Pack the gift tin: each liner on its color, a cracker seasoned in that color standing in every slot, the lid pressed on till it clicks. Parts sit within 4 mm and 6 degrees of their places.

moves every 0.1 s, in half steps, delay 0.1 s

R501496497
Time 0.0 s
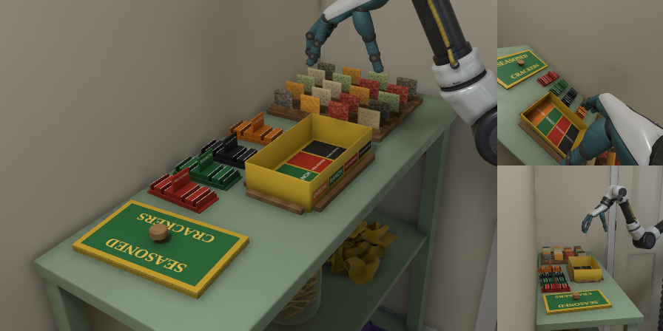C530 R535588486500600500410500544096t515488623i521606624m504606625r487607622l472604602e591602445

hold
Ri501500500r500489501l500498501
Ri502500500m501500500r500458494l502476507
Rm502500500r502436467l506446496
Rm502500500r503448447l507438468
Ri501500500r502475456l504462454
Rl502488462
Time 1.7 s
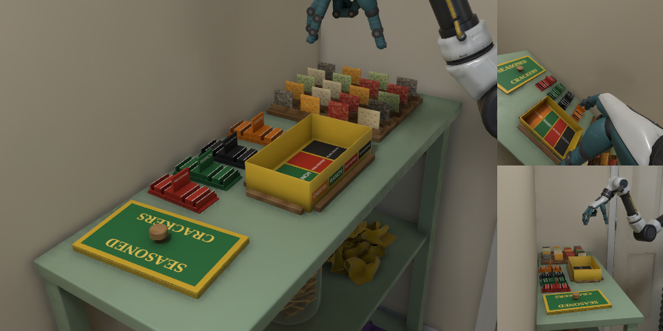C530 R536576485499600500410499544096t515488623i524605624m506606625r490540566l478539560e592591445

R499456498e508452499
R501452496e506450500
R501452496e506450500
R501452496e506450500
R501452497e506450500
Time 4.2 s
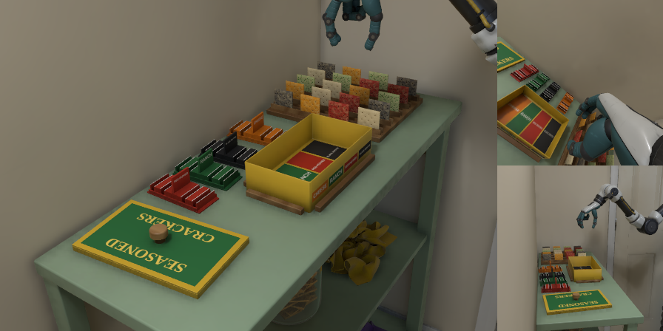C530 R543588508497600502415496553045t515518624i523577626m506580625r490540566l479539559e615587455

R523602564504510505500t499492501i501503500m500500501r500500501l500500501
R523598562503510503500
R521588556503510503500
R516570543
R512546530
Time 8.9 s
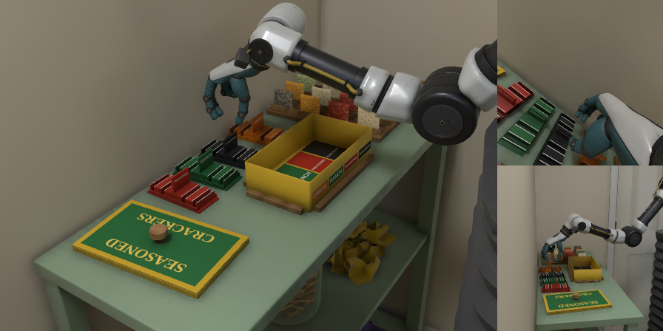C530 R483624511493600505415492553035t515522624i524572625m506572625r490540566l479539560e571596454

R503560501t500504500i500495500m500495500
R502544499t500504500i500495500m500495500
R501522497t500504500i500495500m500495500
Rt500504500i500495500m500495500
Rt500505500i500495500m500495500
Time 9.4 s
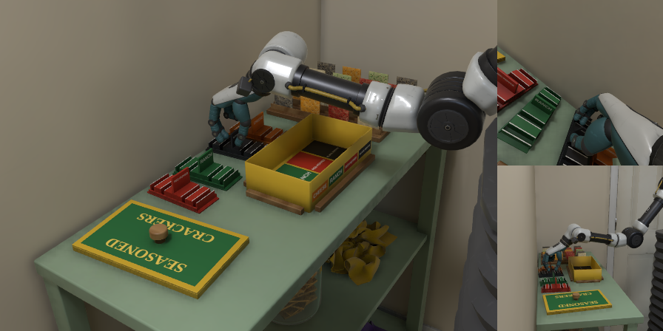C530 R483635512493600505416492553021t515528624i524565625m506564625r490540566l479539560e573597453

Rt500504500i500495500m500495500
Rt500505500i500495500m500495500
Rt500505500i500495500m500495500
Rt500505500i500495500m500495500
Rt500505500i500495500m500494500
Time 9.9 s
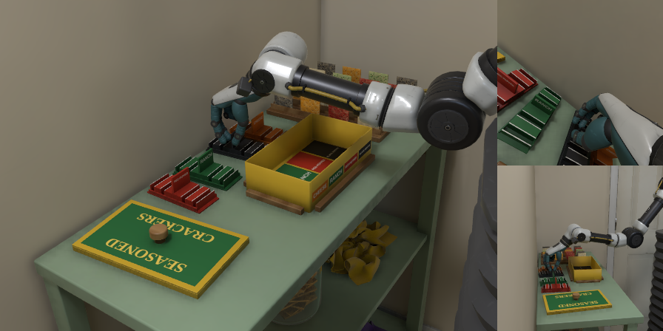C530 R483635512493600505416491553007t515535625i524557625m506557626r490540566l479539560e573597453

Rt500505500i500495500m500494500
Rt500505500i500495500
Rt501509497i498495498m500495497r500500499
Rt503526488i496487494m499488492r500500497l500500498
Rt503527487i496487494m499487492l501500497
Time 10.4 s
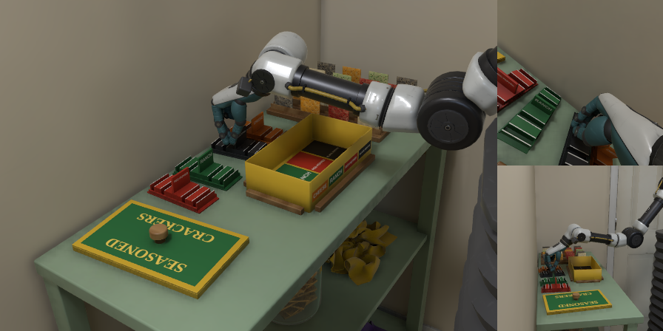C530 R483635512493600505416491553000t515543624i524551625m506549624r490540566l479539560e573597453

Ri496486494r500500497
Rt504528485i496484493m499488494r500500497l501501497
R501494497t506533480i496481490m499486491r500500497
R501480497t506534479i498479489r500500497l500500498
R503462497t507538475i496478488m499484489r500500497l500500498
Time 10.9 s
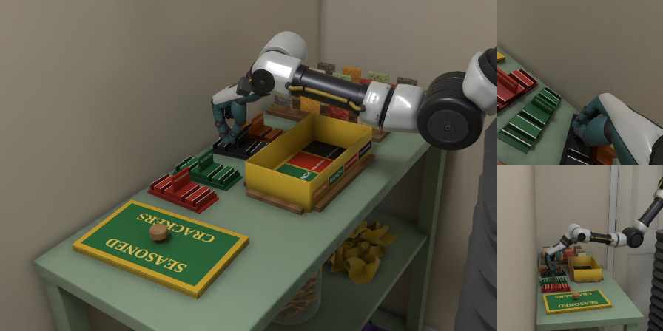C530 R483635512493600505416492553000t515545623i523550625m506546623r490540561l479540555e573597453

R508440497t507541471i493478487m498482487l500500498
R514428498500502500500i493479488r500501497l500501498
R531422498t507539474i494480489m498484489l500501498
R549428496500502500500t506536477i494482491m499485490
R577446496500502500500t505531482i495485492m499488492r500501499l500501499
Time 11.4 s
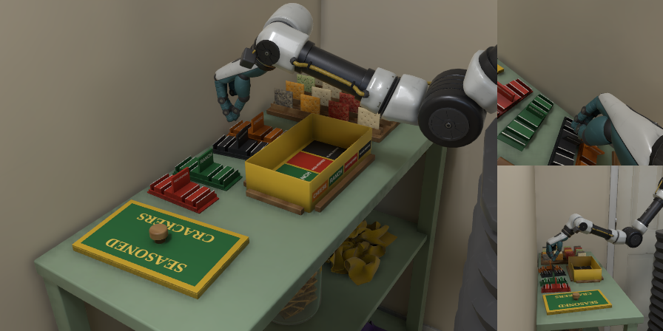C530 R487621512493600505416491554000t515545623i524548625m506546623r490541557l478541552e574597455

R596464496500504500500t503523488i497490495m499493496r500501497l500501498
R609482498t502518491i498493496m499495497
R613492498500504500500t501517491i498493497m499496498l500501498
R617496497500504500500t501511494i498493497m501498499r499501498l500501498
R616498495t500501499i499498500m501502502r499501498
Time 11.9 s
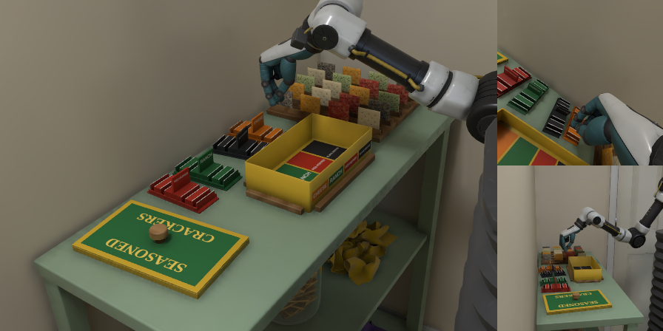C530 R510615512492600506418490557000t515550621i525549625m503545622r490542554l478542549e596602462

R611496497499504498500t499494502i500501501m502505503r499502499
R602498498m501504502r500501502l501499502
R578502495t498495501r500500505l501498504
R551508494498500501500r500499505l501498505
R522506495i499499500r500499504
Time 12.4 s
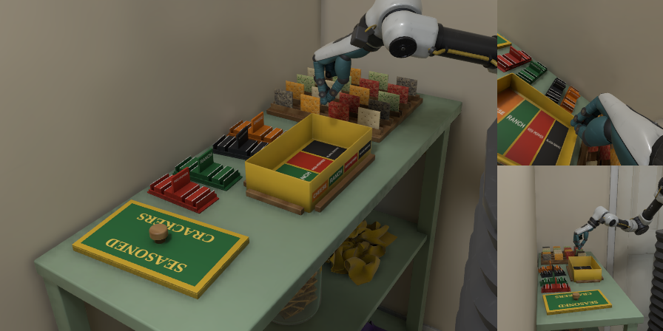C530 R534615511493600506419491558000t516548621i526551626m505547623r490543556l478542551e632589478

R506504498l501499502
Rr500499502
Rm499504502l501500501
Rt498496500l500500501
Ri500501500
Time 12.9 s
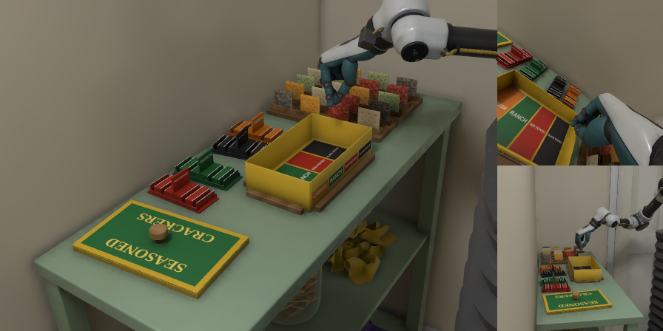C530 R536616511493600505419491559000t516547621i525551626m505546623r490541560l479540554e638584481

Ri501501500
R497498499
Rt498496501m499505503
hold
R497498497
hold
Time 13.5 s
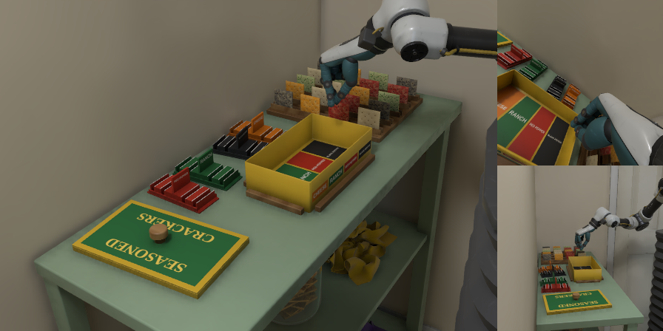C530 R536616511493600505419491559000t514544620i525549625m504549625r490541560l478540555e638584481

hold
R482498502t500497501i502506502m500501500
R461500504t500490502i502513503m500508501r500500502l500500502
R433504507500496500500t500481502i502520503m501517501r500501503l501499504
R410508509499492498500t501481501i501520501m500518500r500501503
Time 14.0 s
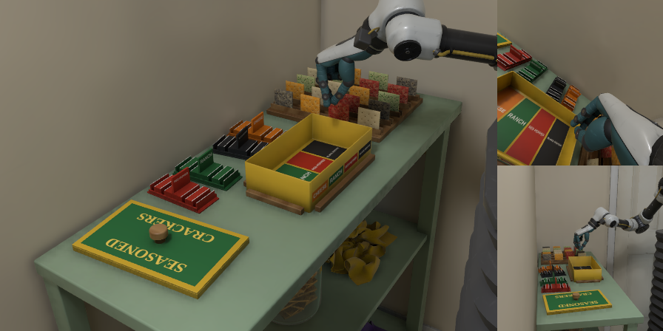C530 R533617512492600505420491559000t513540622i526553626m503553626r490541561l478540555e632590478

R391510513501488497500i500515499m501512499r500500502l501499503
R379510515502488499500t501495501i499508498m502505499
R376508514502488499500i498502498r500499501l500500501
R378510513501488502500t501501501r500499501
R392520512501488502500
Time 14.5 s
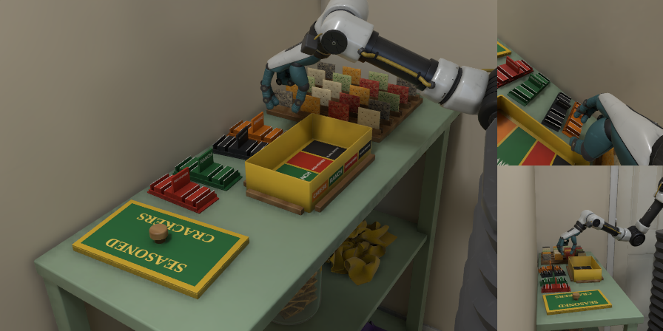C530 R508620515493600504415492552034t514522624i525571627m505570626r490541564l479539559e598601465

R411534512501490502500r500499501
R444540508t500501500
R476538504503498501500i499499499m501499499
R498526501
hold
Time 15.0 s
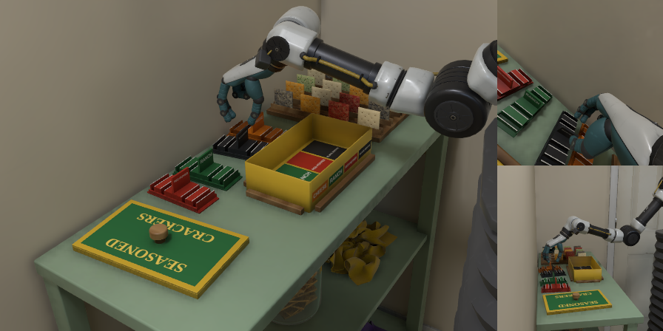C530 R489627517493600503411492545032t515523624i524570626m506570626r490540566l479539560e578596461

hold
hold
hold
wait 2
R503496497
hold
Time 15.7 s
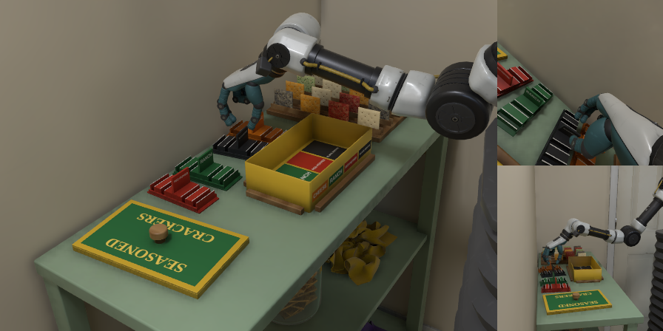C530 R489629518492600504411491545031t515523624i524570625m507569625r490540566l479539560e579597460

R503496497
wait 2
R501508497t500504500i500496500m500496500
R503522497
R503530497m500496500
R501526497t500503500i500496500m500495500
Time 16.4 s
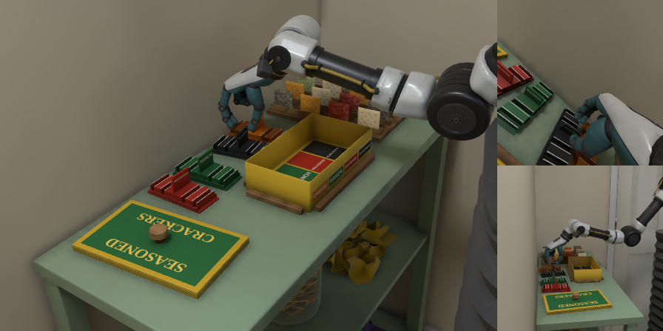C530 R489631518492600504411491545026t515526624i524567625m507567625r490540566l479539560e579597460

R501516497500500500500t500503500i500496500
Ri500496500m500495500
Rt500503500i500496500m500495500
Rt500503500i500496500m500495500
Rt500503500i500496500m500495500
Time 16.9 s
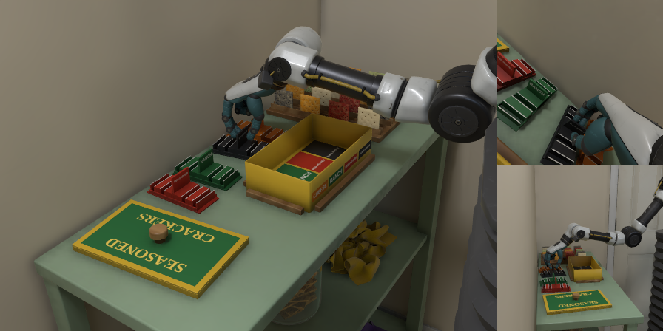C530 R489635517492600504411491545016t515530624i524561625m507560625r490540566l479539560e580598459

Rt500503500i500496500m500495500
Rt500503500i500496500m500495500
Rt500503500i500496500m500495500
Rt500504500i500495500
Rt500504500i500495500
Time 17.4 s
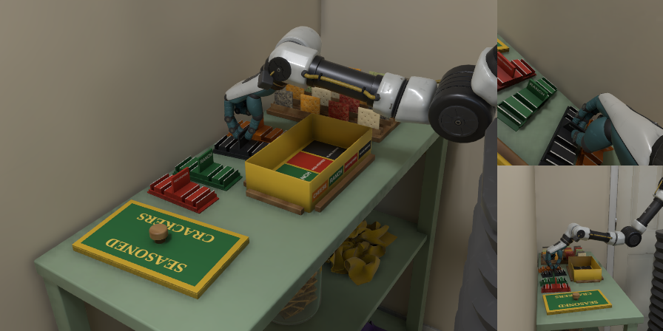C530 R489635517492600504411491545005t515534624i524555625m507553625r490540566l479539560e580598459

Rt501508498i499497499m499495498
Rt503527488i497488494m498486492r500500498l500500498
Rt506543474i495480488m497478485r500500497l501500497
Rt507546468i494477486m497476482
Rt507546468i494476486m496475482r500500497l501501497
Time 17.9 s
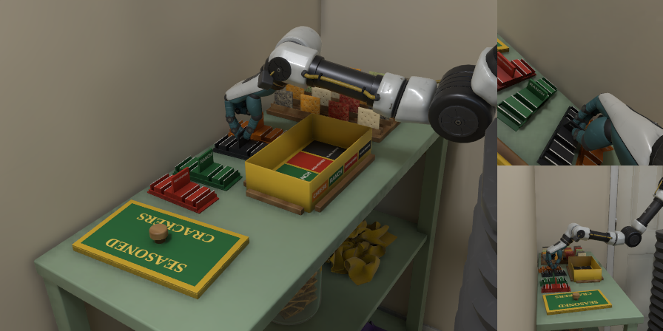C530 R489635518492600504411491545000t516538623i523552625m507550625r490540564l479539558e580598459

R501492497t507545469r500500497
R501478497m497474482l500500498
R501460497r500500497l500500498
R499440498
R501428497r500501497l500501498
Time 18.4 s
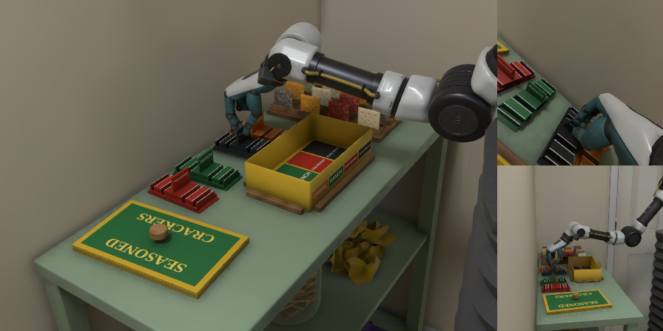C530 R489632518492600504411491545000t516539623i523552625m506550625r490540560l479540555e580598460

R509420497
R523420494
R552434491499502498500r500501499l500501498
R580452488499506498500
R604476484500510500500
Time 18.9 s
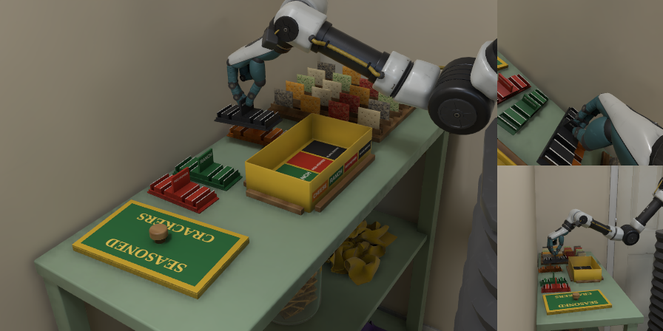C530 R493616517492600504412491546000t516539623i523552625m506550625r490541557l478541552e582596464

R613488484500512500500r499501499
R618496482500512500500
R616496483500512500500
R612498482498512501500
R602500483497510499500
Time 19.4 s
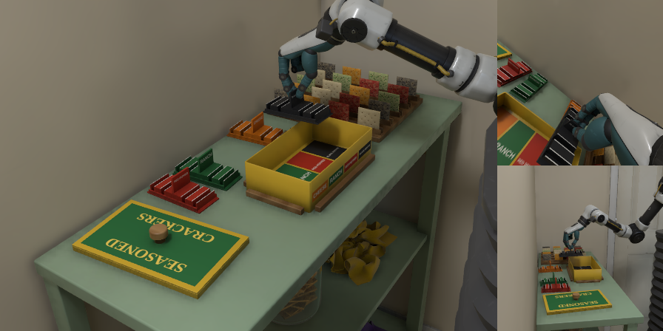C530 R520613514493600505416491554000t516539623i523552625m506550625r490542556l478542551e613597472

R575510486497506499500
R545520489499504498500
R517518494
Rt506544470m497474481r500501500
R497500499
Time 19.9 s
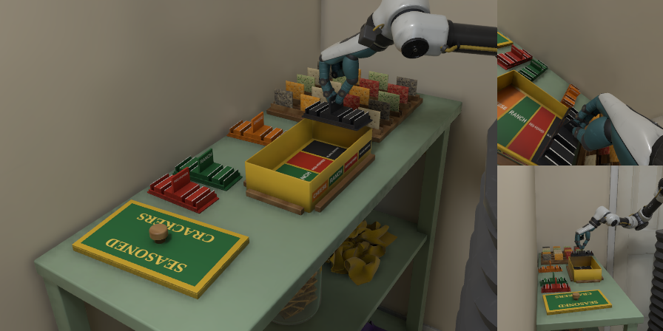C530 R536616511493600505419492558000t516539623i523552625m506550625r490542556l478542551e638583482

hold
hold
hold
hold
R495498497
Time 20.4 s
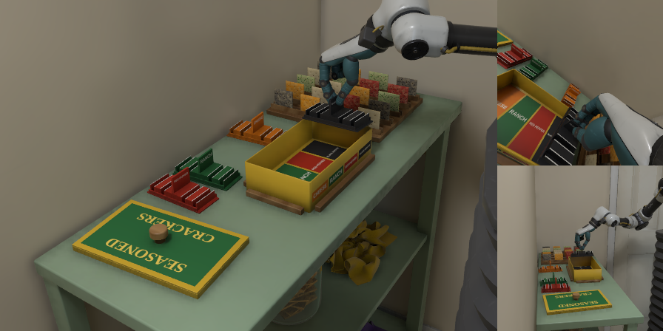C530 R536616511493600505419492558000t515539623i523552625m506550625r490543556l478542551e638583482

hold
R495500497
hold
hold
hold
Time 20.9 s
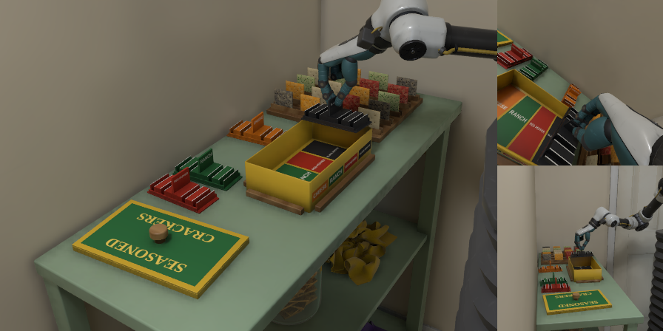C530 R536616511493600505419492558000t515539623i523552625m506550625r490543556l478542551e637585481

R497500497503494503500
R496504495504490505500
R496508495506486506500
R495510497506486504500
R495518497503490503500
R497528499
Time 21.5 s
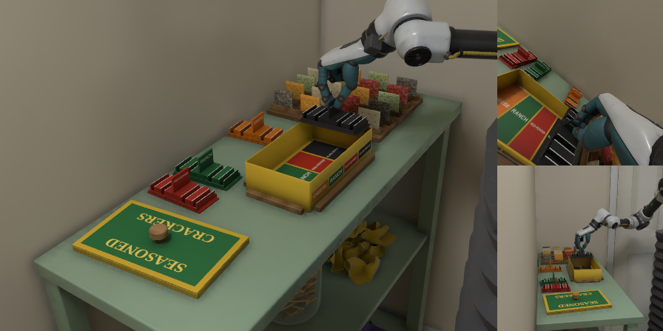C530 R535618511490599508415487552000t515539623i523552625m506550625r490543556l478542551e640583481

R499544498
R500554500
R500554500
R500546500t505544471i494476487
R499536498
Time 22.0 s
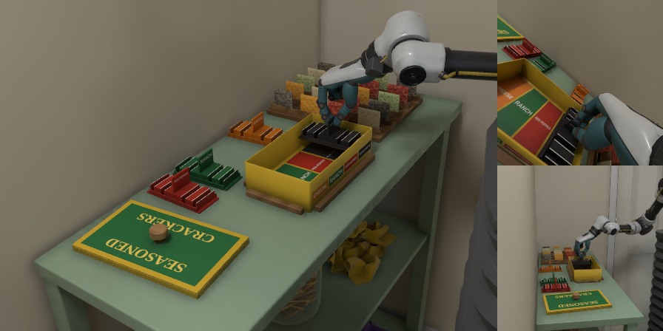C530 R535629511489599507414487550000t515539623i523552625m506550625r490543556l478542551e638591474

R499526498
R497514499
hold
hold
hold
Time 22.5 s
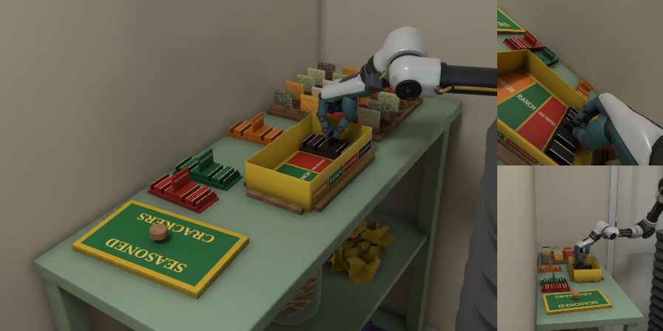C530 R535634512489599508414486550000t515539623i524551625m506550625r490543556l478542551e637594469

Rt501525488i497488494m498485491
Rt500499500i500499500m500499500
Rt500498500i500502500m500502500
Rt500497500i500504500m500504500
Rt500491500i501512500m500514499r500499502l500499501
Rt500484500i500519499m500522499r500498504l501497503
Rt500488501i500514500m499516500r500499503l501498505
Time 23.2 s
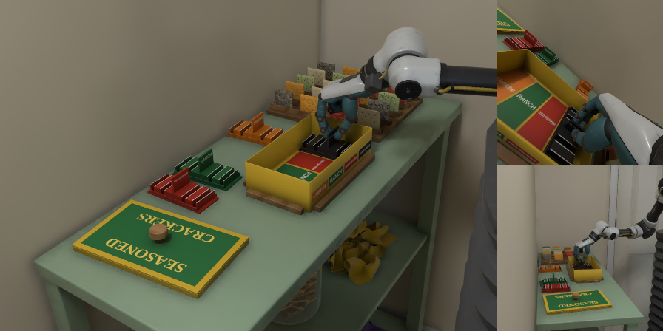C530 R535635512489599507414487550007t515534623i524556625m507555625r490543557l478541551e637594469

R499496498t500495500m500507500r500499506
Rt500500501
Rm500499500r500499505l500501503
R499486498i500499500r500500502l500500504
R499468498t500501500r500500502l500500502
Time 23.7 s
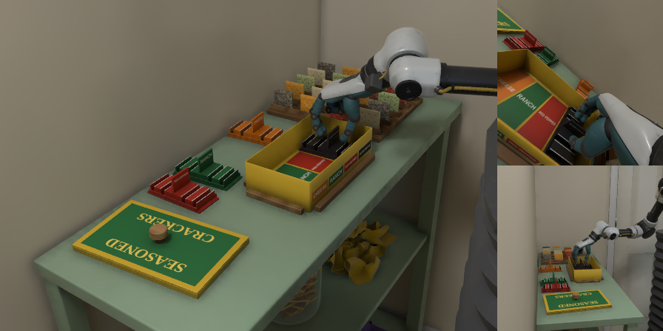C530 R535635512489599507414487550033t515523624i524570625m507571625r490541564l479539556e637594469

R489446493r500500501l500500501
R472430486498502501500l501500501
R446436476494502502500
R417458464493504504500
R394482453491504505500
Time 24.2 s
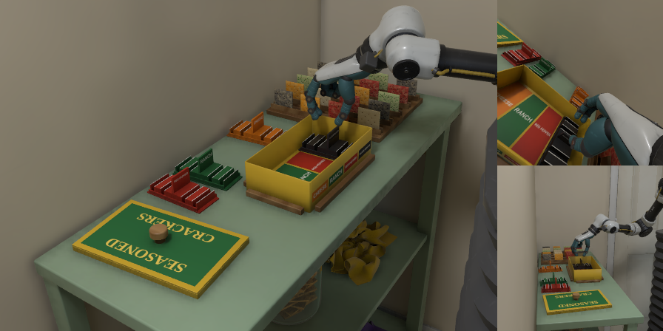C530 R531623510488599506415487551031t515524625i524569625m506570625r490540566l479539560e633594472

R381494445489504504500
R376498442489502504500
R376498442489502504500
R378498443489504506500
R381496445491504505500
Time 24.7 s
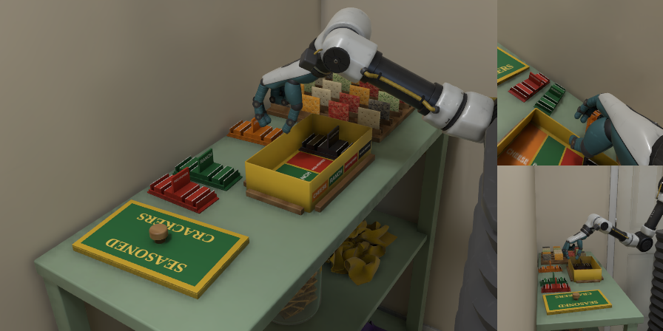C530 R503622497485599498417489554031t515524624i524569625m506570625r490540566l479539560e596607451

R381498445491504505500
R380498443489504506500
R383502444489504506500
R390512448491504505500
R412524457493504504500
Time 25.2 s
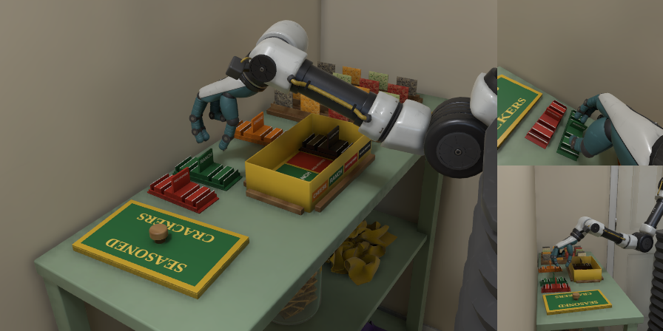C530 R474622484481598489419491558031t515524624i524569625m506570625r490540566l479539560e569600437

R447536473
R477536489
R497524497
hold
R504498499498500501500
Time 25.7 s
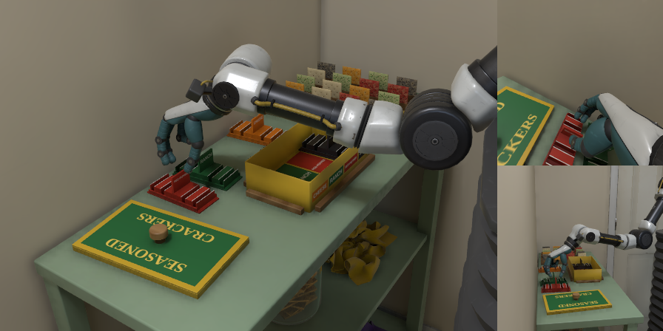C530 R461629478479597486420491559031t515524624i524569625m506570625r490540566l479539560e561595434

hold
R502496499500500500500
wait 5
R503496497
hold
hold
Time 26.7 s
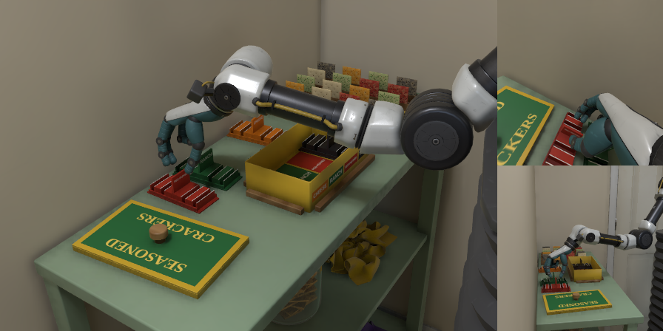C530 R461629479479597486420491560031t515524624i524569625m506570625r490540566l479539560e561595434

hold
R501508496t500505500i500496500m500496500
R500518494
R500528494t500505500m500496500
R501524496t500505500i500496500m500496500
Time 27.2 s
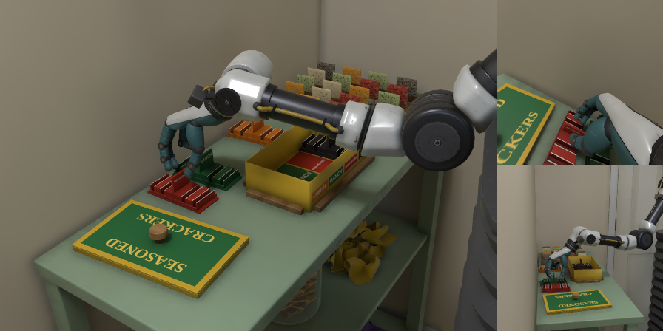C530 R461632478479597486420491559024t515528625i524566625m506567625r490540566l479539560e562595434

R501516497i500496500m500496500
Rt499504500i500496500m500496500
Rt499504500i500496500m500496500
Rt500505500i500496500m500496500
Rt500505500i500496500m500496500
